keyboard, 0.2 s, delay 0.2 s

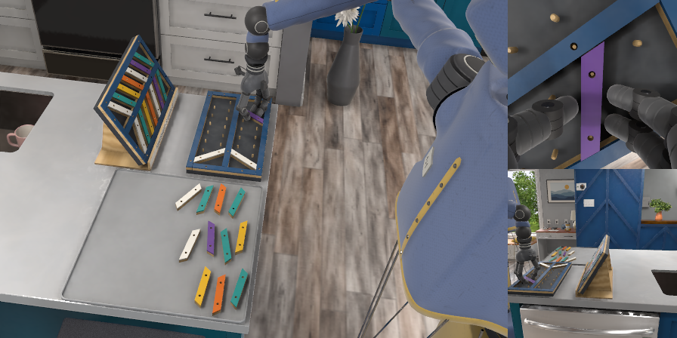R 70 1187 1594, 0 100 1, 68 -1 73, 26, tips 0 -25 177, 15 23 178, -15 23 178. Base. Camera 2149, 4 67 74, 100 -6 0

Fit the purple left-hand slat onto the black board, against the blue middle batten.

> a6 r11 s6
